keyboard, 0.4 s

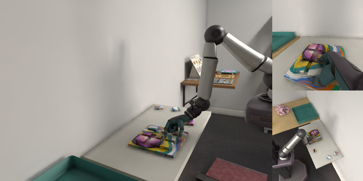R 152 491 859, -34 74 -57, -86 0 51, 31, tips 14 15 124, 15 76 126, 6 45 63, -10 43 55, -22 42 50. Camera 524, -2 26 96, 100 6 0

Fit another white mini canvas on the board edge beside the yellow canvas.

> d1 r10 z12 thumb 0 -7 0 index 0 11 0 middle 0 0 6 ring 1 -4 4 little 1 -3 3
